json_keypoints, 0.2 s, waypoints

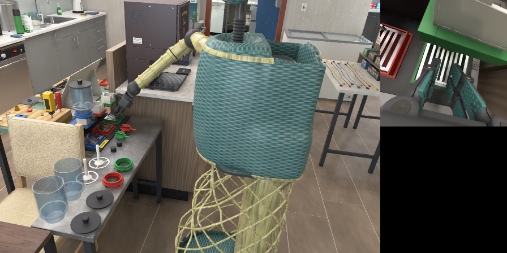R 743 -642 62, 54 -9 -84, -10 -99 5, 23. Base. Camera 126 1157 952, 6 -88 -46, -99 -9 4
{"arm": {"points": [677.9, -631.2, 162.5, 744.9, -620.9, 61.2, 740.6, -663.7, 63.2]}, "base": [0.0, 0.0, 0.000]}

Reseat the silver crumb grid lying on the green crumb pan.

{"arm": {"points": [682.3, -634.0, 162.5, 745.0, -632.5, 59.7, 743.0, -652.9, 60.2]}, "base": [-0.1, 0.0, 0.000]}
